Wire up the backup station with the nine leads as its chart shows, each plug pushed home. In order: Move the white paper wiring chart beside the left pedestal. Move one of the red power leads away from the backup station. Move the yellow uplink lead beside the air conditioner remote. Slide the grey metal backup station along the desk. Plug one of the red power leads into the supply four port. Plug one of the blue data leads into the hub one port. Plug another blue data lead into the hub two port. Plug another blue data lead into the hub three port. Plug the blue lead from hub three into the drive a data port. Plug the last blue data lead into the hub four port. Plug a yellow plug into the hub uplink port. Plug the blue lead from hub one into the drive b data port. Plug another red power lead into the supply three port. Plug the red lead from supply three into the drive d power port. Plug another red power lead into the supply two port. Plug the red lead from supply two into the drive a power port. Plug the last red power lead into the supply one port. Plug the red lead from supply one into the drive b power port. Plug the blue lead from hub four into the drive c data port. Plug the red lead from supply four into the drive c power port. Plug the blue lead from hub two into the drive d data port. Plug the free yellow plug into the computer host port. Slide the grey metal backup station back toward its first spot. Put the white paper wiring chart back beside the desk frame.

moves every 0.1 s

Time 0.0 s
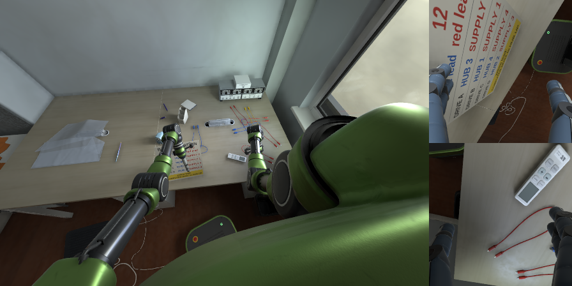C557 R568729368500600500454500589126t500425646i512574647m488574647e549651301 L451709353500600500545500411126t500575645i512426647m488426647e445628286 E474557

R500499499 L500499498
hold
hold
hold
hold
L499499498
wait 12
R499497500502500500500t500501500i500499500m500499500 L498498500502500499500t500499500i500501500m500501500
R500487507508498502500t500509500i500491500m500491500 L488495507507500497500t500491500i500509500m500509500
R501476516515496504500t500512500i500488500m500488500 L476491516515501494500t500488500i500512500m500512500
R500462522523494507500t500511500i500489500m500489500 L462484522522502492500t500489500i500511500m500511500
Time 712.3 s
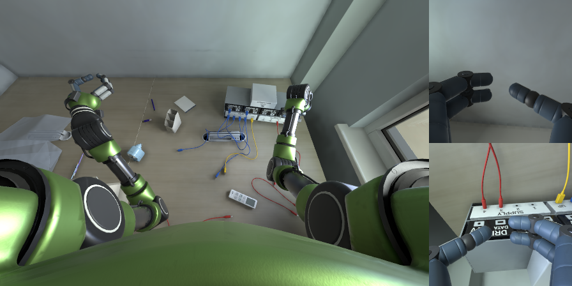C562 R608663384499595530401496511021t500480629i512518631m488519631e569642293 L394585363508487599401489507020t500519629i512482630m488482630e440655254 E500562

R508428479534499504500
R505427477538497502500
R501426478540495500500
R497426480541494498500
R495426482541493497500
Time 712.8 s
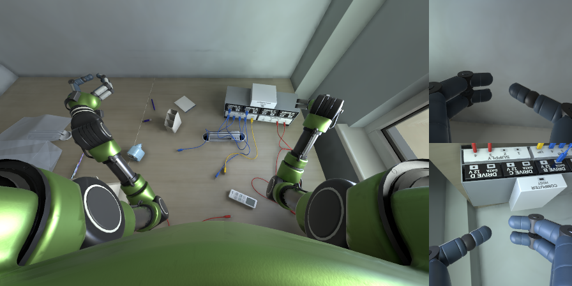C562 R609633377495567574400490502021t500480629i512518631m488519631e569650276 L394585363508487599401489507020t500519629i512482630m488482630e440655254 E500562

R494426482541493495500
R495426481541493493500
R497429480540495492500
R499433478538496492500
R500442477534498493500
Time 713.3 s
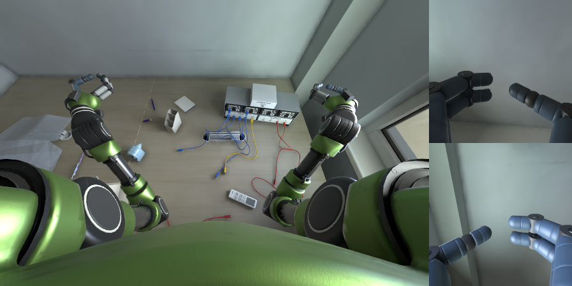C562 R607597368490509599401505489021t500480629i512518631m488519631e564654260 L394585363508487599401489507020t500519629i512482630m488482630e440655255 E500562

R502452478529499494500
R502469484520499496500
R502485491
hold
R500499499502500500500
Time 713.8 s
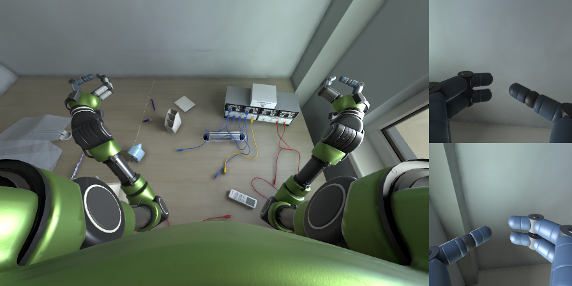C562 R608586363489487599401512490021t500480629i512518631m488519631e562655255 L394585363508487599401489507020t500519629i512482630m488482630e440655255 E500562

hold
hold
R500499499
R500496499 L500497499
R500490499e501491501 L500491499e500491500
R500482499e500482500 L500482499e500482500
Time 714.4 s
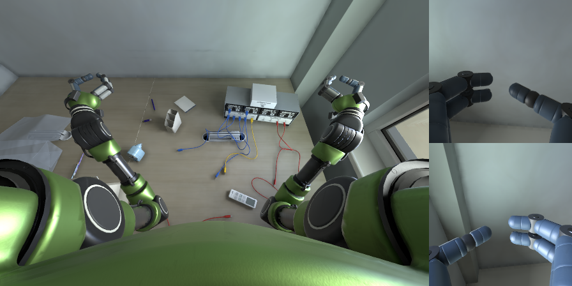C562 R608585363489486598401512490021t500480629i512518631m488519631e562655255 L394585363508487599401489507020t500519629i512482630m488482630e440655255 E500562

R500474499e500475501 L500474498e500475500
R500469498e503474504 L500469498e498474504
R500470498e503475504 L500470498e498475504
R500473499e501476502 L500473499e499476502
R500476499e500476500 L500476499e500476500
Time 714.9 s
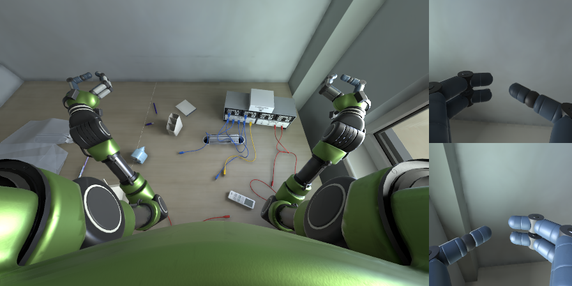C562 R608584363489486598401512490021t500480629i512518631m488519631e563655256 L394584363508487599401489507020t500519629i512482630m488482630e439655256 E500562

R500476499e500476500 L500476499e500476500
R500475498e500476500 L500475498e500476500
R500475498e500476500 L500475498e500476500
R500475499e500476500 L500475499e500476500
R500476499e500476500 L500476499e500476500
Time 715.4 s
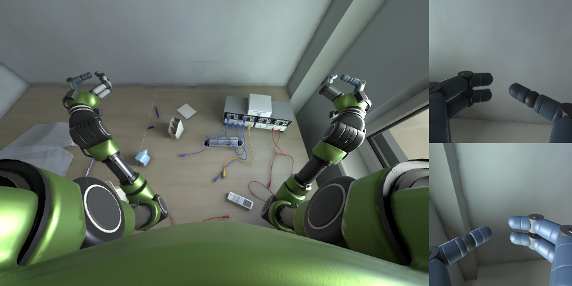C562 R608584363489486598401512490021t500480629i512518631m488519631e563655256 L394584363508487599401489507020t500519629i512482630m488482630e439655256 E500562

R500480499e498476498 L500479499e502476497
R500486499e497480495 L500486499e503480495
hold
hold
hold
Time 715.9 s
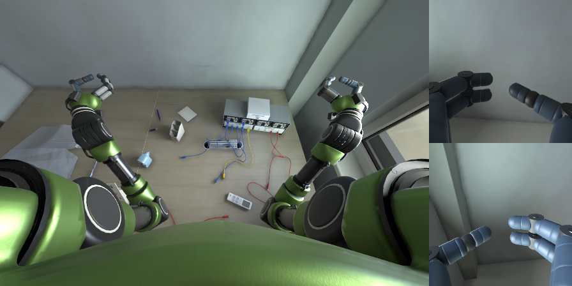C562 R608586363489486598401512490021t500480629i512518631m488519631e562655255 L394586363508487599401489507020t500519629i512482630m488482630e440655254 E500562

hold
hold
hold
R502509502497500508500t500498500i500502500m500502500
R504520506494501517500
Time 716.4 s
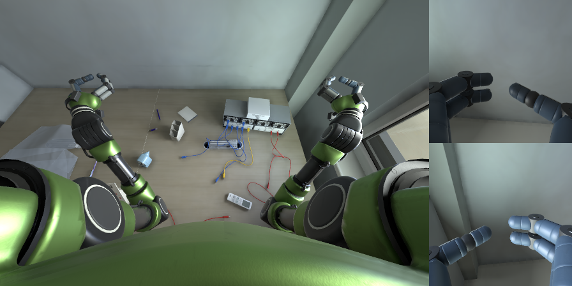C562 R608587363489487599401509490022t500480629i512518631m488519631e562655255 L394586363508487599401489507020t500519629i512482630m488482630e440655254 E500562

R506531509492502527500
R507538509492504532500
R508542505492507536500
R508545500492510538500
R507546495493513539500
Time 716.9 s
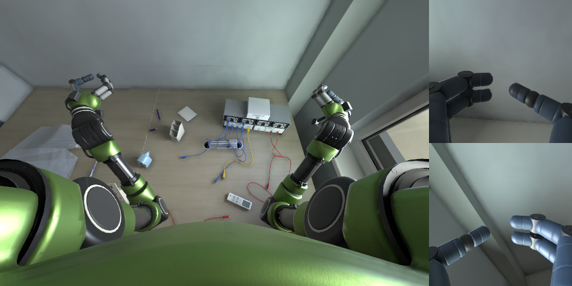C562 R611604367501497600408460499025t500478629i512520631m488521631e561655254 L394586363508487599401489507020t500519629i512482630m488482630e440655254 E500562

R506547490494515539500
R505548484495517539500
R503549479496519538500
R502550474496520537500
R500550470496522536500
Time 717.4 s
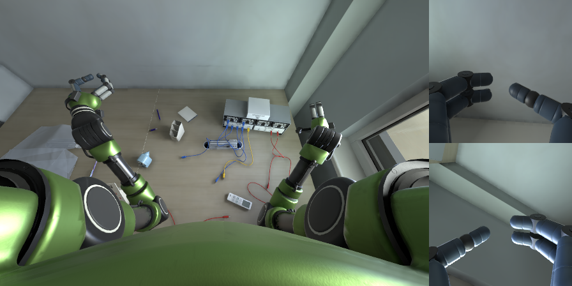C562 R614627360525512596451416523025t500478629i512520631m488521631e557656249 L394586363508487599401489507020t500519629i512482630m488482630e440655254 E500562

R498552466496523536500
R496554464497524535500
R494555461497525534500
R492557460496526533500
R490558459495526533500
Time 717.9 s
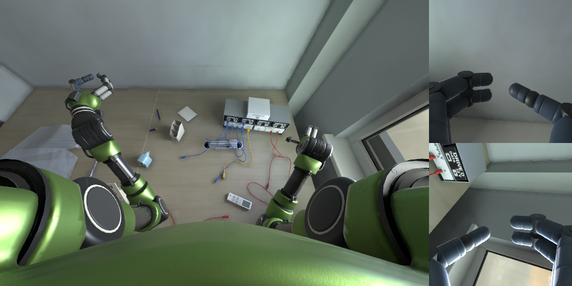C562 R613653343546537581513407535025t500478629i512520631m488521631e551655238 L394586363508487599401489507020t500519629i512482630m488482630e440655255 E500562

R488559459494526533500
R486560460493527532500
R485562460492528531500
R484563462491528531500
R483563463491528531500
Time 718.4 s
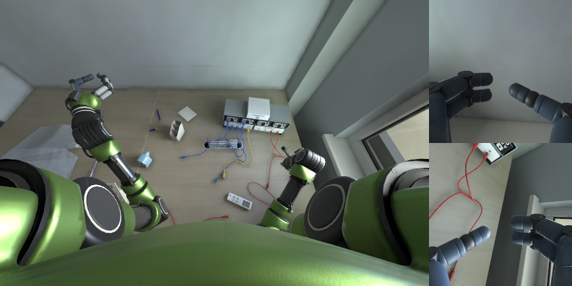C562 R607681325549569553568432526025t500478629i512520631m488521631e546654231 L394586363508487599401489507020t500519629i512482630m488482630e440655255 E500562

R481562464489528530500
R480561465487528529500
R479559467486528528500
R478556469485528528500
R478551471485527526500
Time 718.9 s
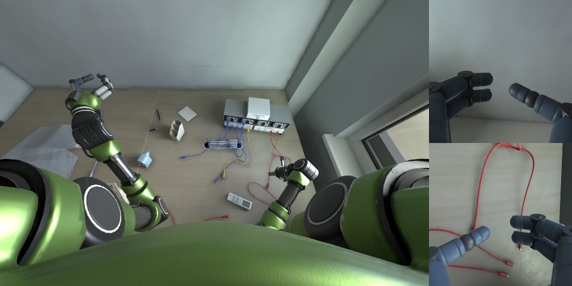C562 R597710309527594518596473497025t500478629i512520631m488521631e544654232 L394586363508487599401489507020t500519629i512482630m488482630e440655255 E500562

R479545474484525525500
R482537478486521521500
R485529482488517518500
R490517489492510511500
hold
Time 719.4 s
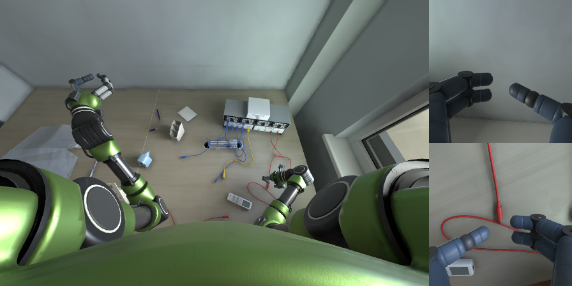C562 R589726299499600493595499470025t500478629i512520631m488521631e547655237 L394586363508487599401489507020t500519629i512482630m488482630e440655255 E500562

R499501498
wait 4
R501500500
L500499498
R500500500
R500500500
hold
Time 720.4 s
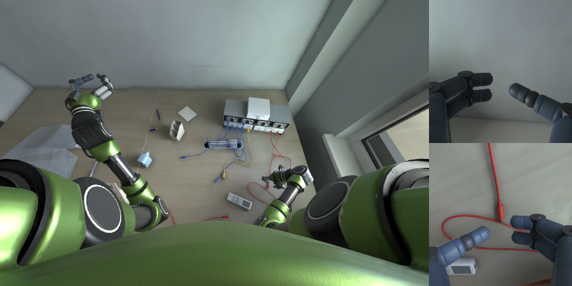C562 R588727299498600492595500469025t500478629i512520631m488521631e547655238 L394586363508487599401489507020t500519629i512482630m488482630e440655255 E500562

hold
R500511499500501500500
R500521499
R500527498
R501526499
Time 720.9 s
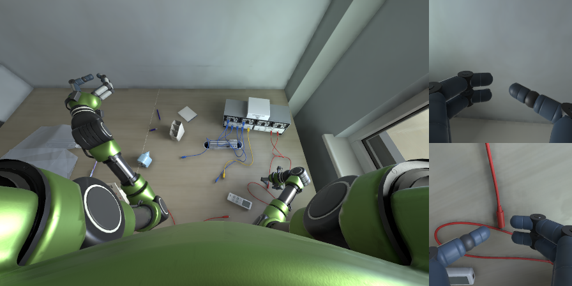C562 R588734299498600492595500468025t500478629i512520631m488521631e548655239 L394586363508487599401489507020t500519629i512482630m488482630e440655255 E500562

R500522499501500500500
R500518499
R500514499
R500510499
R500506499
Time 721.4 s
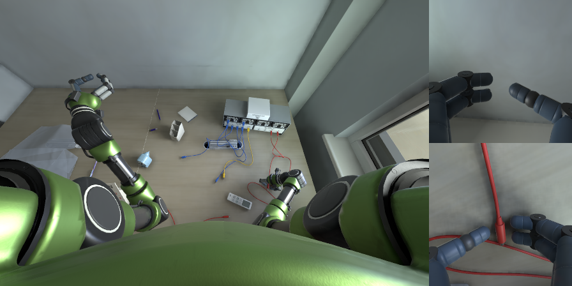C562 R588741299497600493595500468025t500479629i512520631m488521631e550655240 L394586363508487599401489507020t500519629i512482630m488482630e440655255 E500562

hold
hold
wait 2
Rt500503501i500496500m500495499
Rt500504501
Ri500495501m500495500
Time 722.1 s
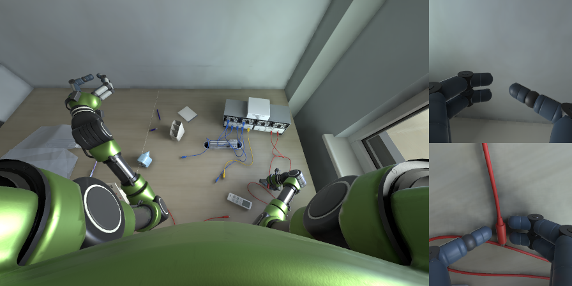C562 R589741299497600493595500468020t500481629i512518630m488518631e550655241 L394586363508487599401489507020t500519629i512482630m488482630e441655255 E500562

Rt500504500i500495500m500495500
Rt500504500i500495500m500495500
Rt500504501i500495500m500495500
Rt500504501i500495500m500495500
Rt500504501i500495500m500495500
